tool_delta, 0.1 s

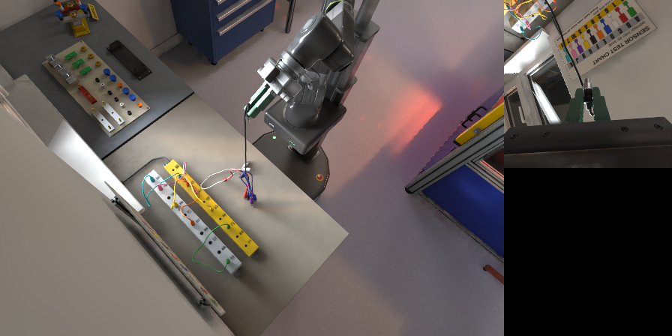R 30 646 432, -63 58 -51, 37 -35 -86, 13. Base. Camera 1302, 4 92 40, 100 -5 0

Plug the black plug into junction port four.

R500500500500500500487 B500500500
